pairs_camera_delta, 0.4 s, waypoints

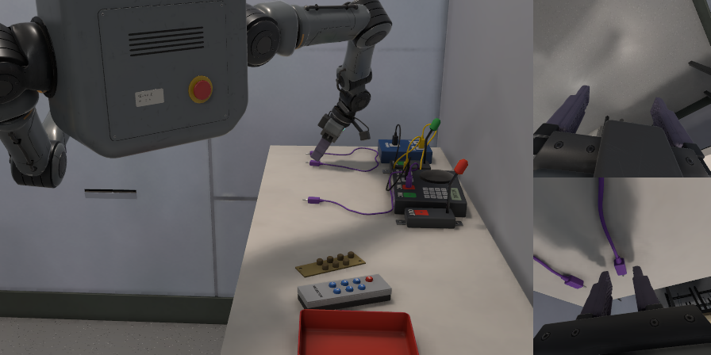R 152 -70 1906, -46 76 45, -31 33 -89, 33. L -476 -62 1667, 1 94 35, 81 -21 55, 94. Base. Camera 1416, -1 -94 -35

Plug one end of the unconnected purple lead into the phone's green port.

R: position x=+1 y=+17 z=+8 | L: position x=+0 y=+0 z=+0 | base forward=+0 left=+0 turn_left=+0.0
